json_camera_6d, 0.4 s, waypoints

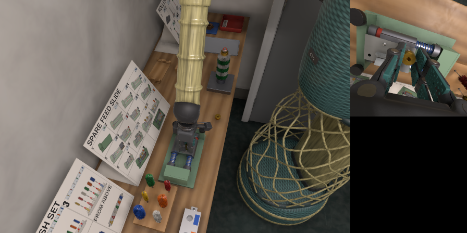R 48 110 1029, 5 57 82, -25 80 -55, 22. Base. Camera 1021, -5 -58 -82
{"arm": {"position": [0.048, 0.110, 1.029], "rotation": [0.966, 0.182, -0.185, -0.255, 0.798, -0.546], "gripper": 0.022}, "base": [0.000, 0.000, 0.000]}

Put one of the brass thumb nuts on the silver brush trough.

{"arm": {"position": [0.050, 0.117, 1.037], "rotation": [0.966, 0.182, -0.185, -0.255, 0.798, -0.546], "gripper": 0.001}, "base": [0.000, 0.000, 0.000]}
